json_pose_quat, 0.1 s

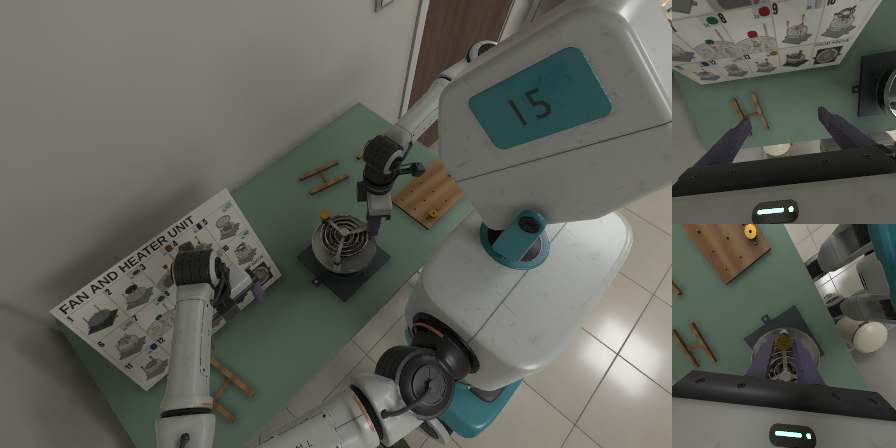R 354 -34 975, 0 0 -100, -75 66 0, 34. L 391 363 999, 0 0 -100, 0 -100 0, 124. Camera 59 388 1809, 37 -37 -85, -71 -71 0
{"right": {"position": [0.354, -0.034, 0.975], "rotation": [0.000, 0.409, -0.912, -0.001], "gripper": 0.034}, "left": {"position": [0.391, 0.363, 0.999], "rotation": [0.000, 1.000, 0.002, 0.000], "gripper": 0.124}}

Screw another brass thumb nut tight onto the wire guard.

{"right": {"rotation": [0.000, 0.489, -0.872, -0.001], "gripper": 0.000}, "left": {"rotation": [0.001, 1.000, 0.003, 0.001]}}
